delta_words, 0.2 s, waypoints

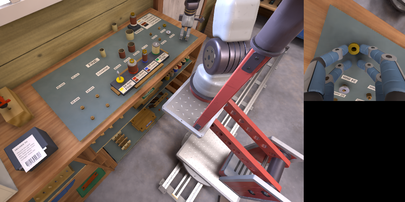R 214 595 822, 0 100 0, -21 0 -98, 20, tips 19 -19 147, 18 17 147, -18 13 147, -18 -14 147. Base. Camera 1444, 1 87 49, 100 -1 0

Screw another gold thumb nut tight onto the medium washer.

R right 0 close 18t500513495i500482492m500486493r500515493 B500500500
